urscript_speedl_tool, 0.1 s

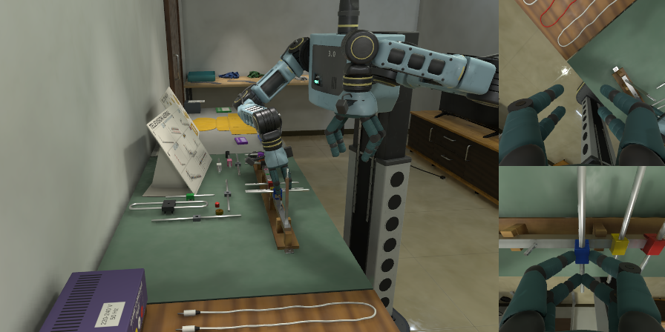R 97 481 1182, 24 97 1, -9 1 100, 14, tips 18 -15 130, 19 16 131, -19 5 127, -19 -6 127. L 225 266 858, 2 100 0, -82 1 57, 50, tips 19 33 131, 19 -33 131, -19 -33 131, -19 33 131. Base. Camera 579, 0 33 94, 100 1 0

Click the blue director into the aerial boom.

speedl(in_tool([0.009, 0.010, 0.012, -0.18, -0.01, 0.04]), a=5) # right
rq_move(255) # right
set_thumb([0.000, 0.000, 0.000]) # right
set_index([0.000, 0.000, 0.000]) # right
set_middle([0.000, 0.000, 0.000]) # right
set_ring([0.000, 0.000, 0.000]) # right
speedl(in_tool([0.000, 0.000, 0.000, 0.00, 0.00, 0.00]), a=5) # left
rq_move(141) # left
set_thumb([0.000, 0.000, 0.000]) # left
set_index([0.000, 0.000, 0.000]) # left
set_middle([0.000, 0.000, 0.000]) # left
set_ring([0.000, 0.000, 0.000]) # left
set_base([0.000, 0.000, 0.00])
